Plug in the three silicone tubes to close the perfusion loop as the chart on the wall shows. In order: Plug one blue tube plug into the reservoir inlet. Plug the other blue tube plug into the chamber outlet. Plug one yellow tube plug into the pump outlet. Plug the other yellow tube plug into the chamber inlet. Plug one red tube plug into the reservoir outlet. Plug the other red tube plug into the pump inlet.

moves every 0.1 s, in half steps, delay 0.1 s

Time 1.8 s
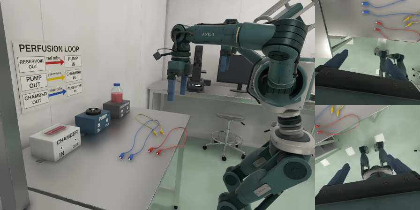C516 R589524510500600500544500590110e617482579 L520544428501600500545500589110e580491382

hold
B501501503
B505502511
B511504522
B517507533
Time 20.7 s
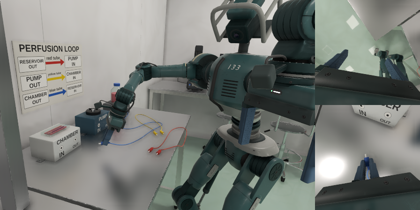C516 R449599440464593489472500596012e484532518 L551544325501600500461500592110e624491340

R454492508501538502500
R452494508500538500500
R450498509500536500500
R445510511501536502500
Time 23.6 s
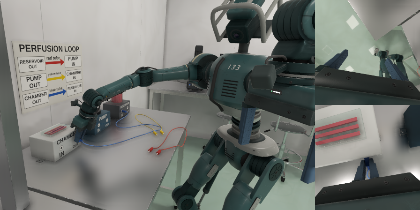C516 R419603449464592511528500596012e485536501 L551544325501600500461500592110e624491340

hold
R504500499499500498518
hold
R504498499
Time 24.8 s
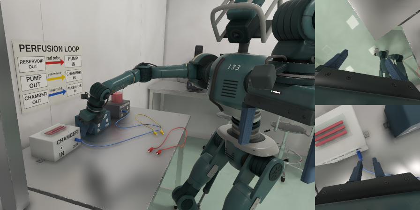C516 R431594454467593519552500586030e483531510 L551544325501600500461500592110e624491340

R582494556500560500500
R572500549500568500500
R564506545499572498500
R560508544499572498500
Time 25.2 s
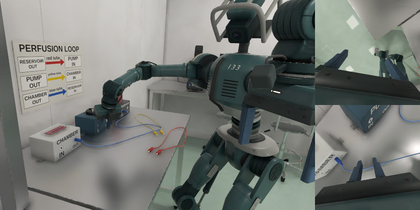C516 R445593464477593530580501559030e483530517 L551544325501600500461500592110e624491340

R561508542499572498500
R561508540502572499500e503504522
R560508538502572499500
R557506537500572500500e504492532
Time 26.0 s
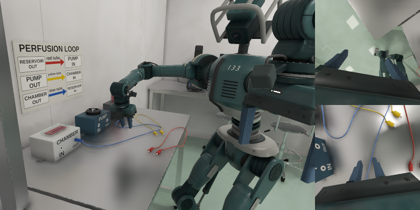C516 R471596481516593534590501456030e486532533 L551544325501600500461500592110e624491340

R558508532500572500500
R558506532500572500500
R558506530500572500500
R558506530499572498500
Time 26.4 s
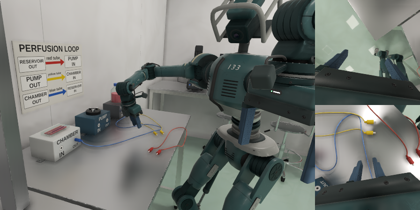C516 R481597487529593523561501421030e490534543 L551544325501600500461500592110e624491340

R556506531499572498500
R556506531500572500500
R553506530500572500500
R553504530500572500500
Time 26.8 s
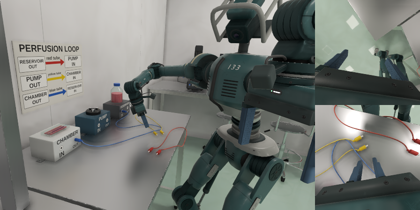C516 R493598493537593506514500401030e498534558 L551544325501600500461500592110e624491340

R551504530500572500500
R551506530500570500500
R551506530500570500500
R549506529500568500500
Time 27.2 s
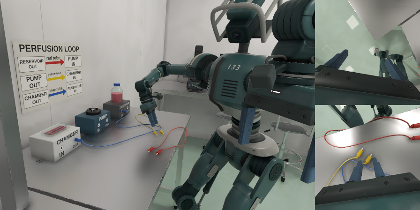C516 R503599500535593487464500407030e512532573 L551544325501600500461500592110e624491340

R539504524500558500500
R529502518500542500500
R516502510499522498500
hold
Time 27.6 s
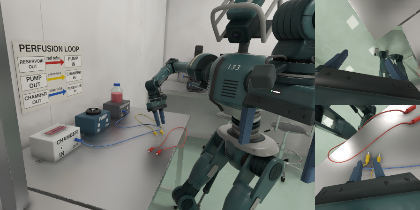C516 R511600505527593475432500427030e527527583 L551544325501600500461500592110e624491340

R500500500500500500500
hold
hold
R501518497
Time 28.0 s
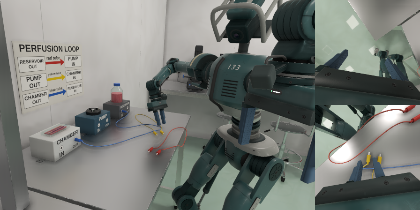C516 R511600505527593474431500427030e529526583 L551544325501600500461500592110e624491340

R505538494
R505546494
R503542495
R501534497
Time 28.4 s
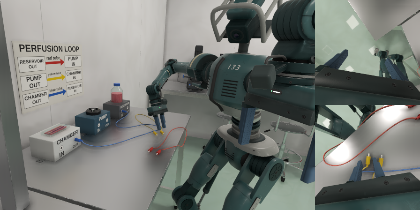C516 R512608503527593474431500427030e525529582 L551544325501600500461500592110e624491340

R502524499
R500512500
hold
hold
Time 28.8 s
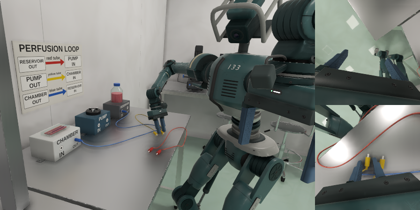C516 R512612503527593474431500427030e524530581 L551544325501600500461500592110e624491340

R500500500500500500470
hold
hold
hold
hold
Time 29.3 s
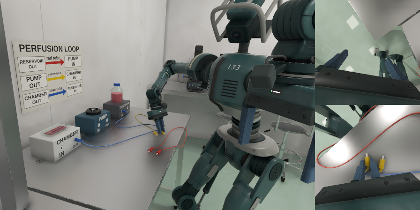C516 R512612503527593474431500427013e524530581 L551544325501600500461500592110e624491340

hold
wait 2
R500484500500494500500
R499468503500484500500
R490458503500468500500
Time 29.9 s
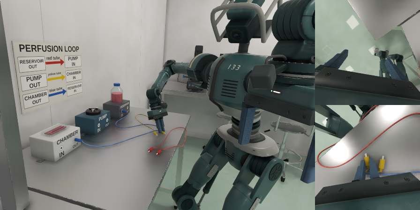C516 R512611503528593475432500426012e524530581 L551544325501600500461500592110e624491340

R482458503500452500500
R472466504500438500500
R467474508499432498500
R463478509501430497500
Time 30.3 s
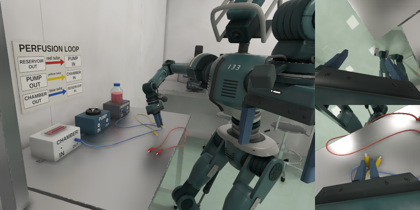C516 R508602504535593486465500406012e518531577 L551544325501600500461500592110e624491340

R463480507502428499500e452506467
R461480508501428502500e456502466
R459480509500428500500e461502468
R459482509500428500500e462502464
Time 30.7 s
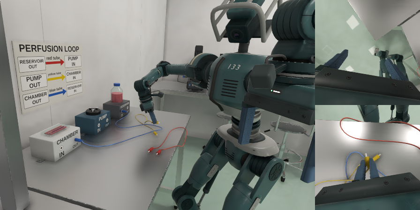C516 R501598506537593503509500400012e511532572 L551544325501600500461500592110e624491340

R458484507500428500500
R458490507500428500500
R458498507500430500500
R456502507500428500500
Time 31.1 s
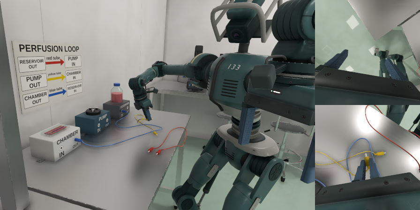C516 R491595508530593523562500422012e503533564 L551544325501600500461500592110e624491340

R456504507500428500500
R456504505500428500500
R455502503500428500500
R455502503500428500500
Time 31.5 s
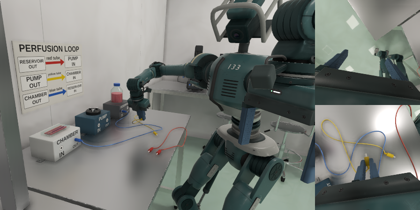C516 R483595509517593534590500456012e500533560 L551544325501600500461500592110e624491340

R455502503500428500500
R454504502500428500500
R454504500498428501500e501486502
R456502499500428500500e504486507
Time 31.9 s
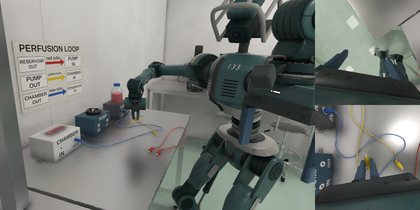C516 R473596509495593537599500513012e499532559 L551544325501600500461500592110e624491340

R456500499500428500500
R456502499499428498500
R456504499499428498500
R455504497500430500500
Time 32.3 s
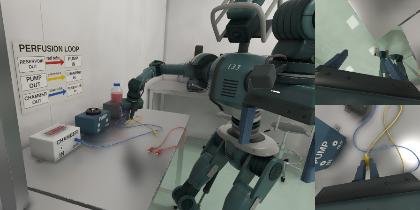C516 R464596509480593531583500555012e501531561 L551544325501600500461500592110e624491340

R455506497500432500500
R447514498500438500500
R439522500500446500500
R446524500500460500500
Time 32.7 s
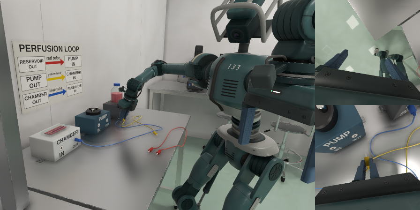C516 R453599508467593517544499590012e504531565 L551544325501600500461500592110e624491340

R458520500498472501500
R477512499498486501500
R492504500
hold
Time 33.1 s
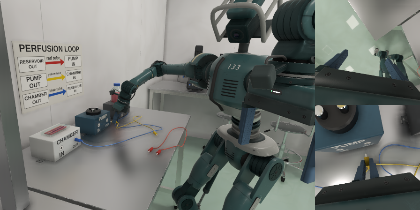C516 R445602508464593510528500596012e503531565 L551544325501600500461500592110e624491340

hold
hold
R494500514
R487500527
R482500524500498500500
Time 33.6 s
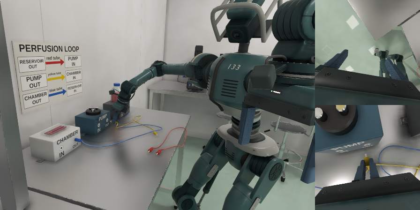C516 R444602510464593510528500596012e504531565 L551544325501600500461500592110e624491340

R479500513
R479500507
R481500506
R481500506
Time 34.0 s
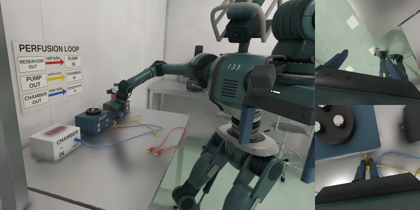C516 R440602513464593510527500596012e504531566 L551544325501600500461500592110e624491340

R481500506
R477500507
R475500508
R477502507501502504500
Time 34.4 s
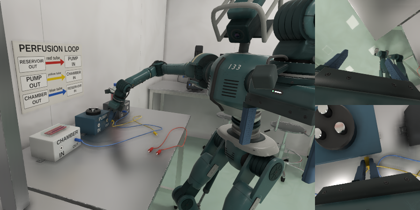C516 R438602513466593510527500596012e503531565 L551544325501600500461500592110e624491340

hold
R492500502
R500500500
R502500499
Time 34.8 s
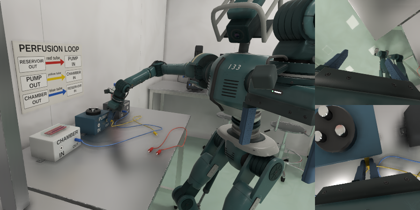C516 R438602514465593510528500596012e503531564 L551544325501600500461500592110e624491340

hold
hold
R500500500500500500518
hold
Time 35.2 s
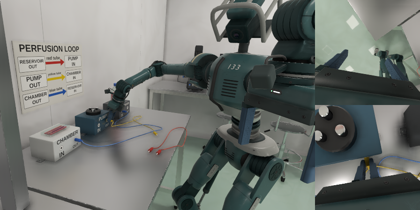C516 R438602514464593511528500596012e503531565 L551544325501600500461500592110e624491340

hold
hold
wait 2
R506492498500502500500
R511478496500508500500
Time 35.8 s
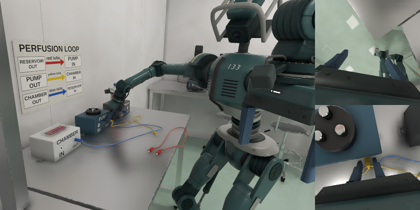C516 R438602514464593511528500596030e503531565 L551544325501600500461500592110e624491340

R530464495500522500500
R555456494500540500500
R574462494500556500500e501488502
R576476495500566500500e494492495
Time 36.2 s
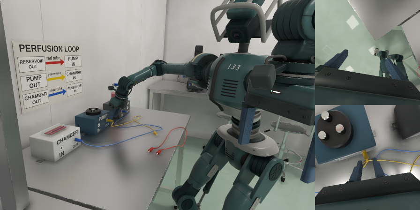C516 R444596513466593516542500591030e504530566 L551544325501600500461500592110e624491340

R566492496500572500500e485494484
R552502499502574499500e481504479
R543506497502574499500e480508477
R541508498500574500500e483510478
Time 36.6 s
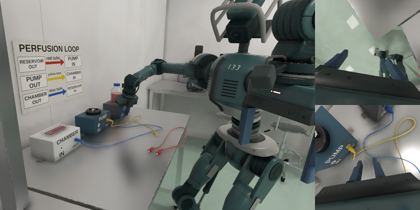C516 R459593512480593531584500554030e501530562 L551544325501600500461500592110e624491340

R539506496500574500500e486508483
R539506496500572500500e490508486
R540506494500572500500e493508490
R540506494500572500500e496508493
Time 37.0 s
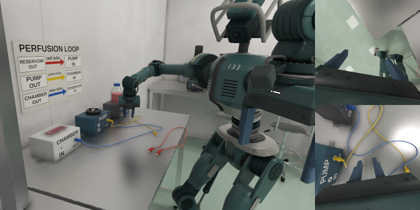C516 R466594511496593537599500512030e499531559 L551544325501600500461500592110e624491340

R539506492500572500500e499506498
R539506492500574500500e499504498
R539508490500574500500
R539506490500572500500
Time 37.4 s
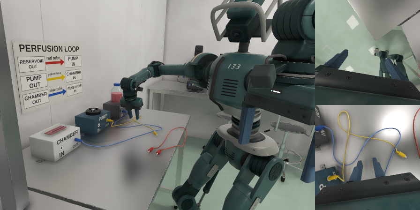C516 R475596510517593533589500454030e499532559 L551544325501600500461500592110e624491340

R539506490500572500500
R539506490500572500500
R536506489500574500500
R536506487500574500500
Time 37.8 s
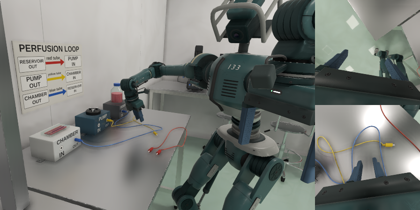C516 R483597507532593520555500416030e502533563 L551544325501600500461500592110e624491340

R534506487500572500500
R534506487500572500500
R534506487500572500500
R533506486500572500500
